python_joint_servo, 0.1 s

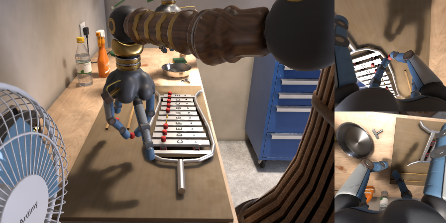R joints 72 68 -99 121 67 -94 0, 547 -333 179, 0 0 -100, 65 76 0, 23, tips 0 -21 179, 143 0 160, 0 21 179, -145 0 158. L joints 53 65 -101 103 63 -85 -101, 639 237 95, 1 0 -100, 90 44 1, 10, tips 0 14 180, 132 0 168, 0 -16 180, -132 0 168. Torso joints 525. Base. Camera 534 932 499, 1 -90 -44, -100 -1 0
right.servo_j([1.261, 1.194, -1.724, 2.108, 1.172, -1.635, -0.003])
right.gripper.move(0.023)
right.move_thumb(0.000, -0.021, 0.179)
right.move_index(0.143, 0.000, 0.160)
right.move_middle(0.000, 0.021, 0.179)
right.move_ring(-0.145, 0.000, 0.158)
left.servo_j([0.933, 1.141, -1.758, 1.794, 1.097, -1.490, -1.766])
left.gripper.move(0.010)
left.move_thumb(0.000, 0.014, 0.180)
left.move_index(0.132, 0.000, 0.168)
left.move_middle(0.000, -0.016, 0.180)
left.move_ring(-0.132, 0.000, 0.168)
torso.move(0.525)
base.move(0.000, 0.000, 0.000)

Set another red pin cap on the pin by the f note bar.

right.move_index(0.147, 0.000, 0.156)
left.servo_j([0.901, 1.115, -1.770, 1.862, 1.072, -1.522, -1.668])
left.gripper.move(0.000)
left.move_thumb(0.000, 0.009, 0.178)
left.move_middle(0.000, -0.009, 0.177)
